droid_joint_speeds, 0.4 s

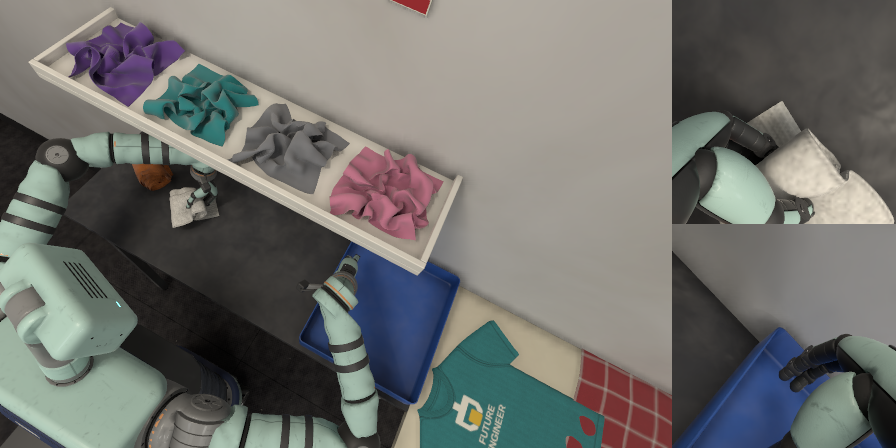R joints 46 81 -2 120 95 -99 72, 556 -338 907, 9 0 -100, 100 -1 9, 68, tips 12 -1 105, 18 79 105, 3 79 105. L joints 123 44 -101 73 155 -111 56, 550 127 853, -70 38 -61, -54 28 79, 13, tips 13 -25 104, 18 -50 105, 4 -51 105. Torso joints 99. Base. Camera 238 -366 1776, 45 11 -89, 45 -88 12

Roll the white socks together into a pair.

[0.00, 0.00, 0.00, 0.00, 0.00, 0.00, 0.00, 0.16, 0.000, 0.000, 0.000, 0.000, 0.000, 0.000, 0.000, 0.000, 0.000, 0.00, -0.07, -0.04, -0.11, 0.14, -0.13, 0.02, 1.00, 0.000, 0.000, 0.000, 0.000, 0.000, 0.000, 0.000, 0.000, 0.000, 0.000, 0.000, 0.000, 0.000]
